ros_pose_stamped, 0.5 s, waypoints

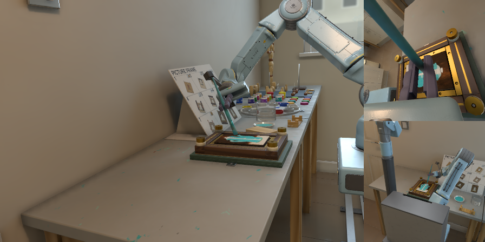R 518 190 141, -14 93 -35, 93 0 -37, 9. Base. Camera 204 1108 304, 44 -87 -20, -90 -44 -7
pose: {position: {x: 0.5185, y: 0.1903, z: 0.1409}, orientation: {x: -0.652, y: -0.500, z: -0.276, w: 0.498}}
gripper: {position: 0.0093}
base: {forward: 0.0000, left: 0.0000, turn_left: 0.000}

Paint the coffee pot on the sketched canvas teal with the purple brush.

pose: {position: {x: 0.5175, y: 0.1853, z: 0.1604}, orientation: {x: -0.653, y: -0.501, z: -0.276, w: 0.497}}
gripper: {position: 0.0000}
base: {forward: 0.0000, left: -0.0001, turn_left: 0.000}
